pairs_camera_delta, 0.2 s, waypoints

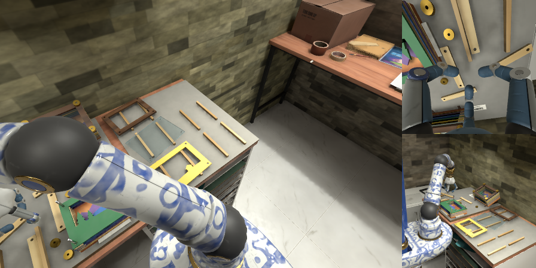R -491 236 542, 0 64 77, -99 -9 8, 39, tips 0 -29 133, 24 13 132, -23 13 132. Base. Camera 662, 0 -64 -77

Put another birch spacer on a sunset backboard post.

position x=-19 y=+10 z=+3 rotation rx=+0.0 ry=+2.2 rz=+3.4 grip=-1 thumb thumb_x=+0 thumb_y=+2 thumb_z=+0 index index_x=+0 index_y=+0 index_z=+0 middle middle_x=+0 middle_y=+0 middle_z=+0
